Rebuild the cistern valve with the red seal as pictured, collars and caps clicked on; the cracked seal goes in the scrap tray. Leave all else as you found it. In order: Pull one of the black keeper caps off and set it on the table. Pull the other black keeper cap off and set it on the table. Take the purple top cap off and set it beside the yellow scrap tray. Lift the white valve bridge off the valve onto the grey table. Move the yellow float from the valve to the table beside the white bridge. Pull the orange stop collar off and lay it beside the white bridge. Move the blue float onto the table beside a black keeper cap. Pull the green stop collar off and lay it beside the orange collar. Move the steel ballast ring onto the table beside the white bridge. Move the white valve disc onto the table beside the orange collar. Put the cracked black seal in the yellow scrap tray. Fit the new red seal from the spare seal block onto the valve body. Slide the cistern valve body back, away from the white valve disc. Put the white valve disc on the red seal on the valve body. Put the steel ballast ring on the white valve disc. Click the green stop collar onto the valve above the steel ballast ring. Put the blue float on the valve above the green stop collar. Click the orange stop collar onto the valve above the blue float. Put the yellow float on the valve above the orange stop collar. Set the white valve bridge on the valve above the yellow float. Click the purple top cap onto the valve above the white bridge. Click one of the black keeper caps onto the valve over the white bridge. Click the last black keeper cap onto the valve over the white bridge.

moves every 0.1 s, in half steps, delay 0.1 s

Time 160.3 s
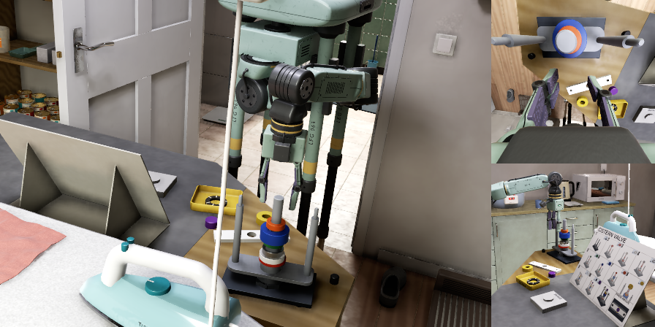C525 R530646525500600499402500519057e581605597

R499540615e563514565
R496550612e556520561
R495560608e551526560
R495568602e544530553
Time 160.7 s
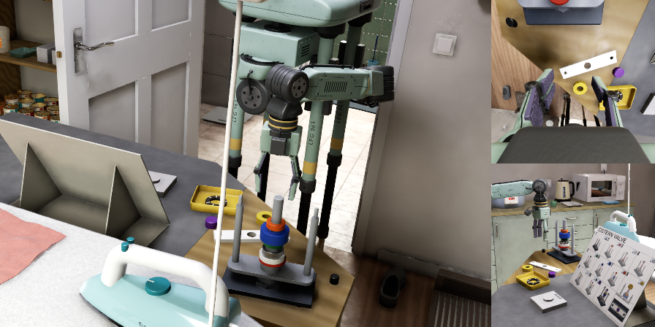C525 R529655548500600499402500520065e593608610

R494578596e541536550
R493582584502502500500e534538541
R495580565e523536527
R497570540e516532517
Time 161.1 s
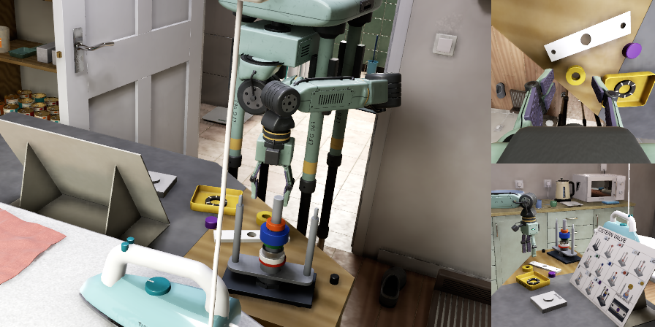C525 R528672565501600499402501520065e600616619

R498546519e508520506
R499524506
hold
hold
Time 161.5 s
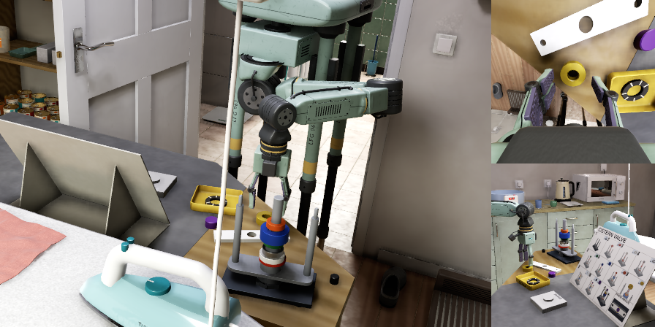C525 R528678567500600500402500520065e601618620

hold
R500526498
R500548498500500502500
R498544500
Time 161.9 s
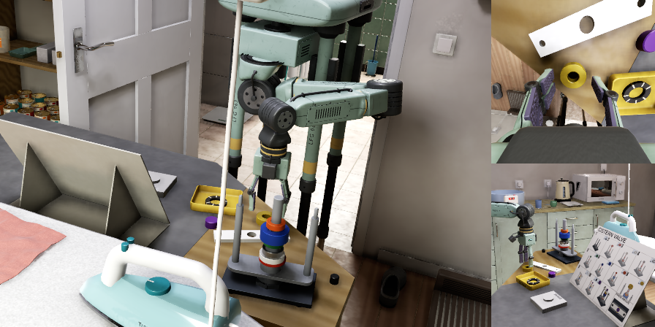C525 R528683567500600500402500520065e602621619

R500520500
R500506500
hold
hold
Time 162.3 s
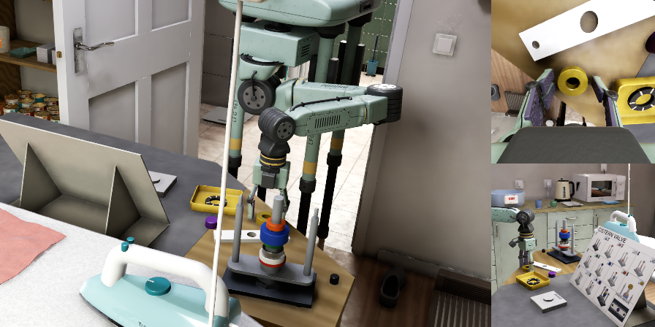C525 R528686567500600500402500520065e602623619

R500500500500500500478
hold
hold
hold
hold
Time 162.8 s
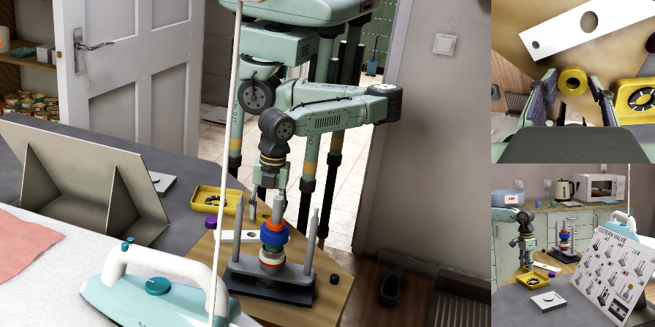C525 R528686567500600500402500520049e602623619

hold
hold
R500500500500500500492
hold
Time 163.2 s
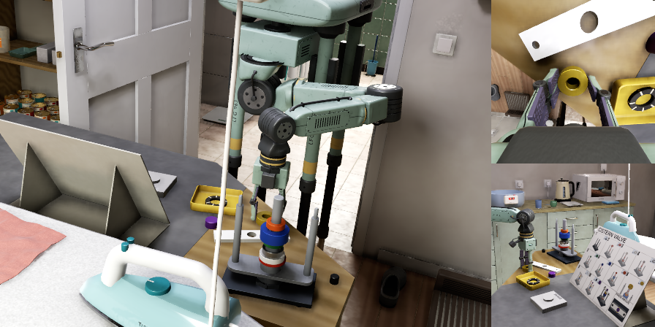C525 R528686567500600500402500520049e602623619

hold
hold
hold
R500476492
R499450480e489470490
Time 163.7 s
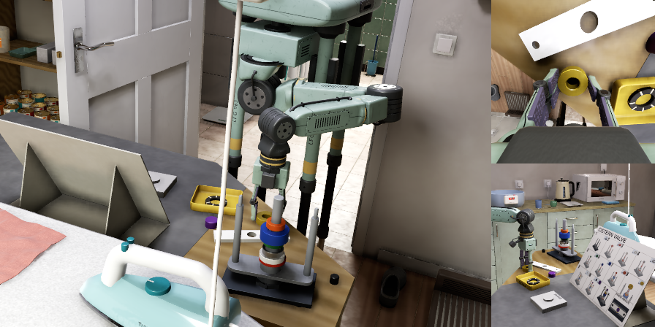C525 R528685567500600500402500520049e602622619

R500428459e483458481
R500420440
R500416430
R501416426
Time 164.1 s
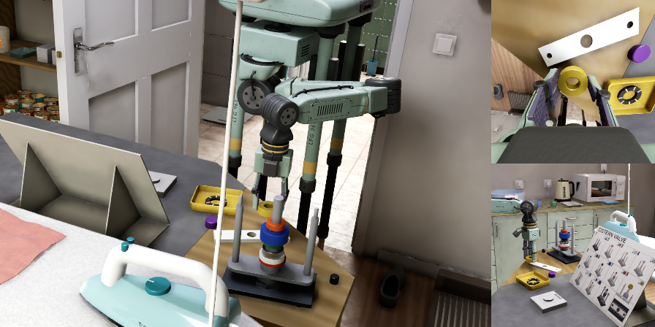C525 R528670558499600501402499520049e597615613

R500418424
R500424422e459462458
R501422419498498499500e453456458
R501424419
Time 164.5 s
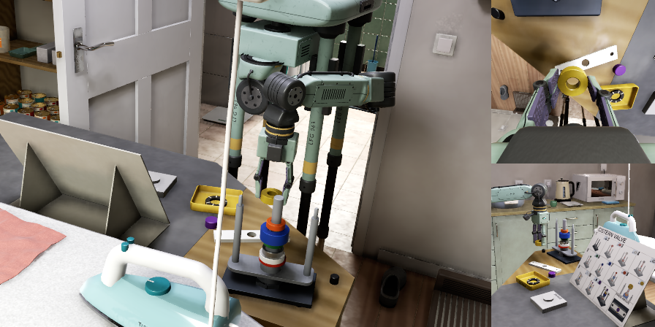C525 R528654542499600501402499520049e589607604

R501426419
R500428416
R500430414e430468449
R500434412e424470450
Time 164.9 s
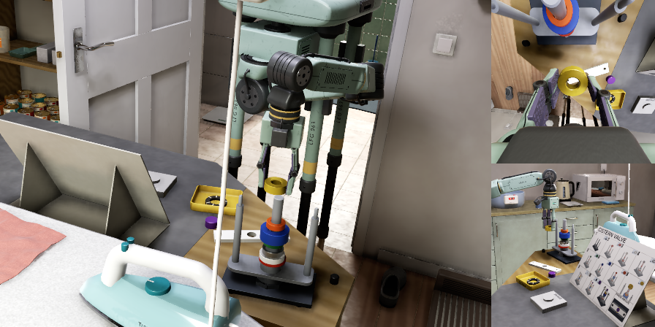C525 R528638525499600501402499520048e576601594

R502444413498498499500e418476450
R501458418e417486452
R501486434e435498462
R501512452e461508474
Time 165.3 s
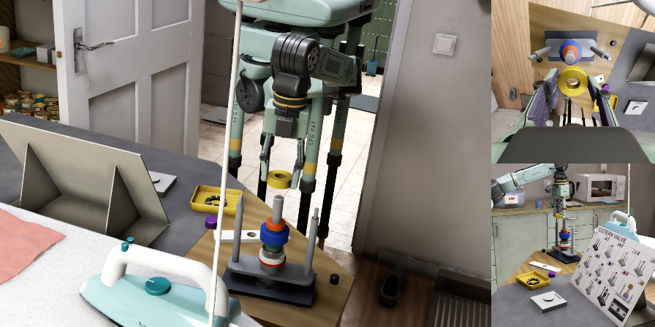C525 R528627508499600501402499519048e560598584

R502520475
R502516491
hold
hold
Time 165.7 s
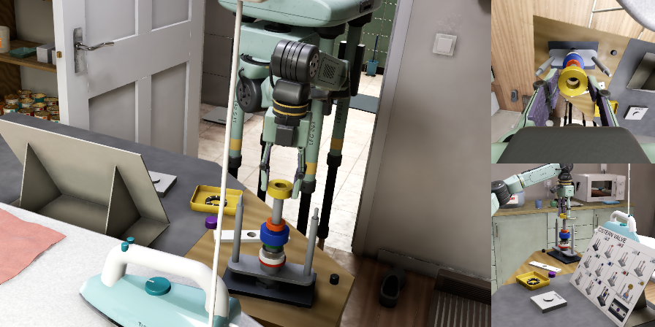C525 R528630503500600500402500519048e558600583

hold
R500510500
R500520500
R500534500
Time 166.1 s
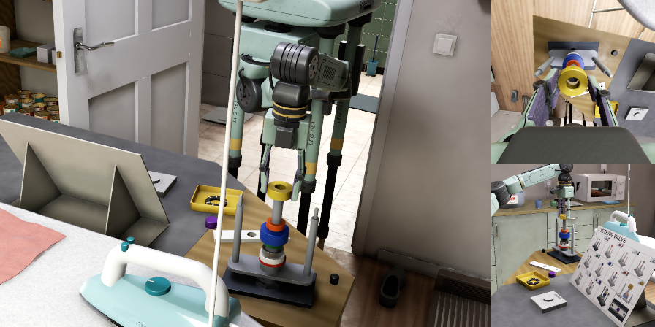C525 R528632503500600500402500519048e559601583

R500544500
R500556500
R500558500e521522501
R500546502
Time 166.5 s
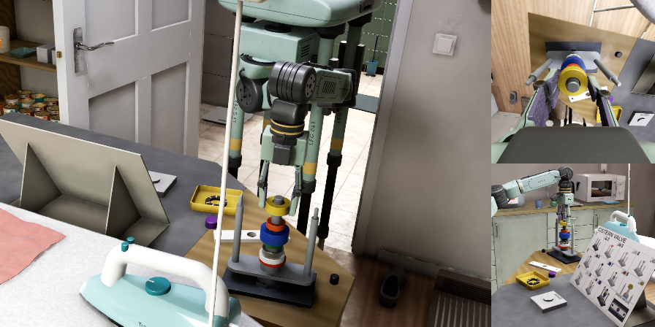C525 R528642503500600500402500519049e563605583

R500530502
R500516500
hold
hold
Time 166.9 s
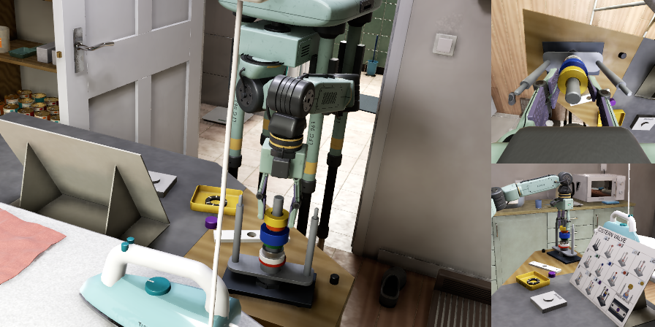C525 R528646503500600500402500519049e565607583

R500502500502500500512
hold
hold
hold
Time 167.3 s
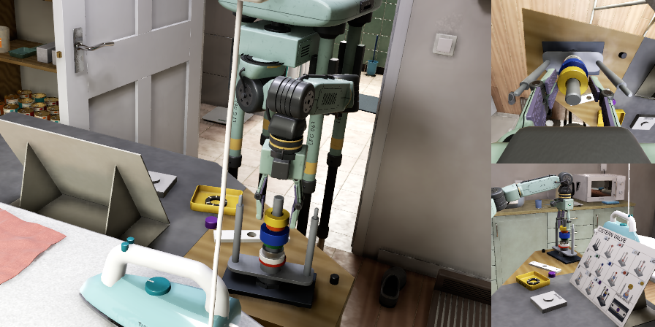C525 R528647503500600501402500519061e564607583

hold
hold
R500486500500504500500
R498462500500512500500
R498434509498522500500
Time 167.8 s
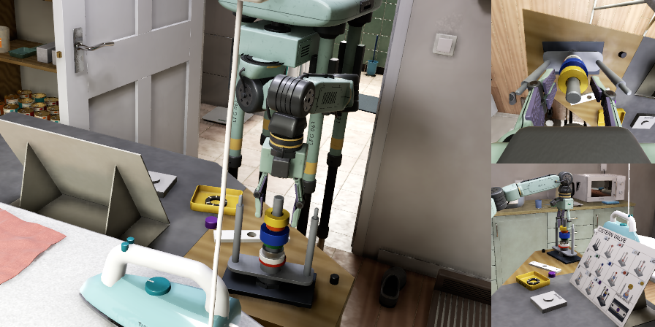C525 R528643503500600501403500522061e563606583

R494418520498532500500e490460511
R494422536500534500500e500458518
R490438552500534500500
R487468567502534500493
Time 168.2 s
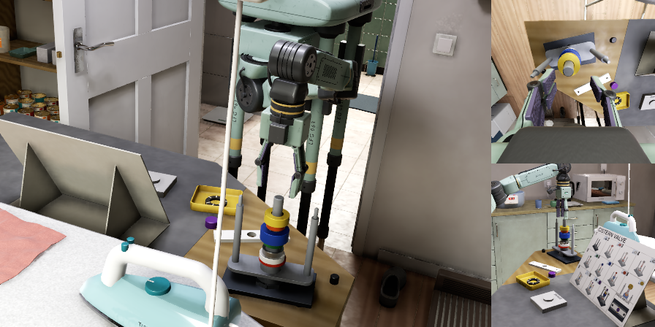C525 R526628510500600500410500544061e564599586

R486500577502534500500
R483528584502536500500
R483550582500538500500e562526537
R483564576502540501500e555532532
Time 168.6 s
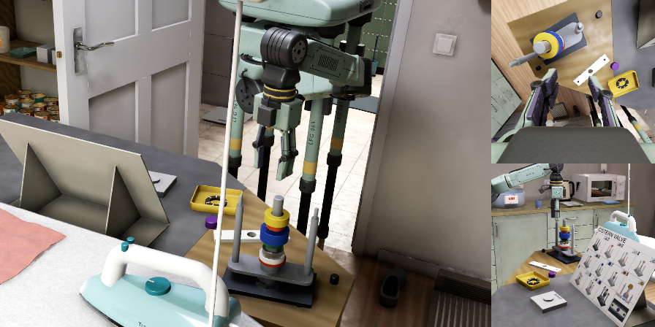C525 R523632526501600499424501566054e576601594

R485574567502538501500e549540525
R487580559502538501500e541548517
R490586552502538501500e537532524
R491590547502538501500e531520526
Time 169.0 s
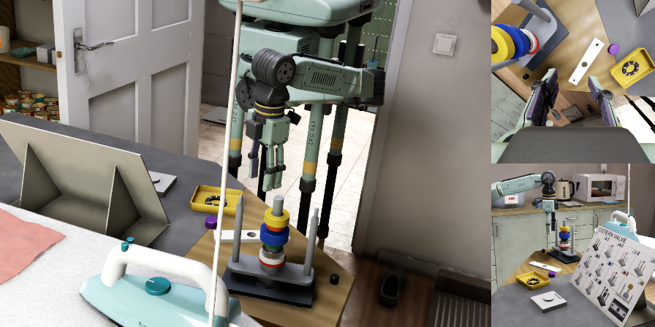C525 R520648539500600500445500584054e585609599

R493590541500538500500e527530518
R493592532500538500500e523544509
R495598524502538501500e519556504
R496592517502536501500e515554501
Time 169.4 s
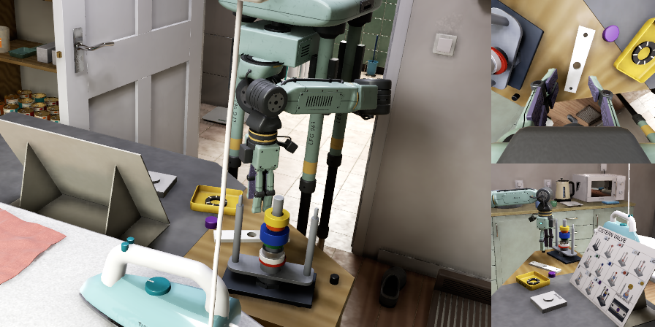C525 R519667546500600500470500595054e590616602

R496580511500532500500e510550498
R499556504498522500500e506530501
R500532500500510500500e504516501
R500512500
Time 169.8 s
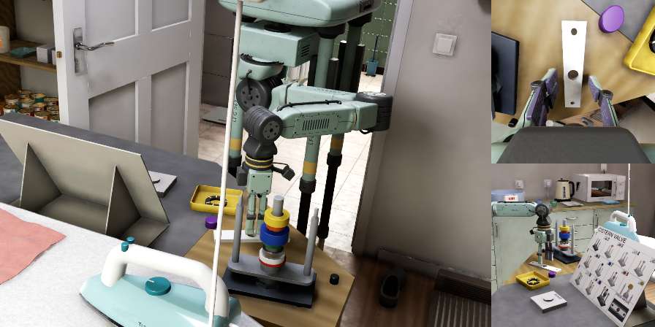C525 R519679547500600500486500599054e591623602

R500504500500500500500
hold
hold
hold
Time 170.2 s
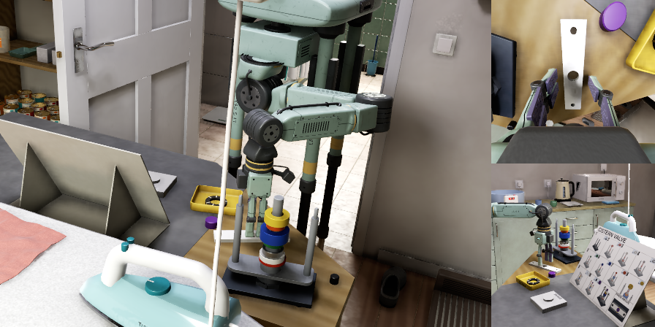C525 R519680547500600500486500599054e591624602

R498518500
R500534500
R500532500
R500518500
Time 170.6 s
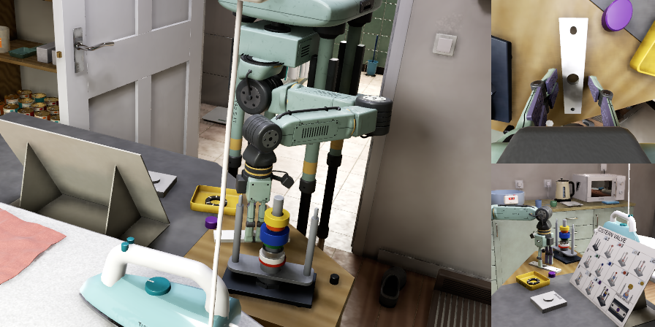C525 R519685547500600500486500599054e591627601

hold
hold
hold
R500500500500500500478
hold
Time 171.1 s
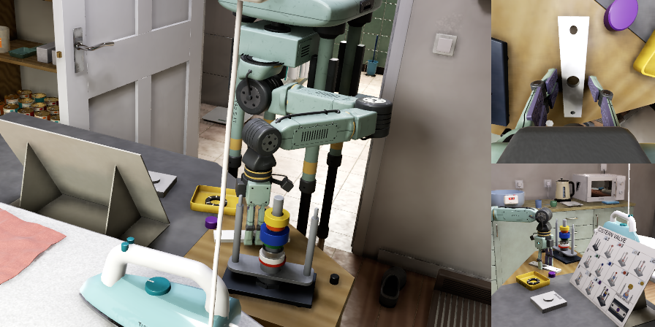C525 R519686548500600500486500599054e591627601

hold
hold
hold
hold
